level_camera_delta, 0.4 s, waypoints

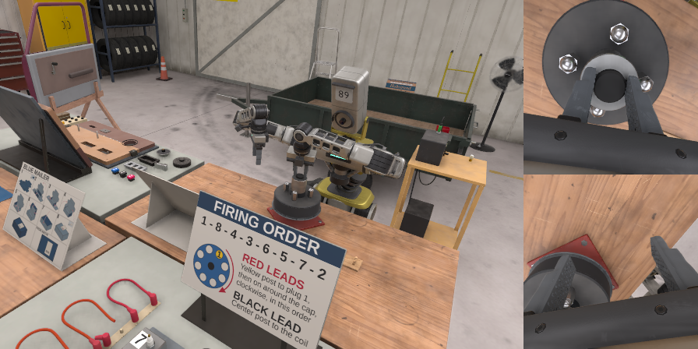R 13 633 1337, 0 100 0, -18 0 98, 80. L 197 647 1229, 8 97 25, 94 0 -33, 31. Base. Camera 865, 3 47 88, 100 -6 0

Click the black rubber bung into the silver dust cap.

R500500500 L500501500498500501511 B500500500
